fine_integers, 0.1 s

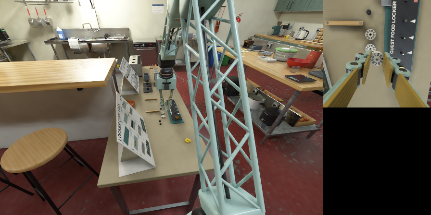R 724 -273 109, -1 -2 -100, -50 -87 2, 29. Base. Head -31 36. Camera 55 165 680, 69 -41 -59, -51 -86 0
72402,-27320,10921,30182,-8020,-21,2850,0,0,0,-5380,6284

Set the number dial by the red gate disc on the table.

74261,-22840,10620,30555,-6848,28,0,-10,-13,-5,-5383,6286
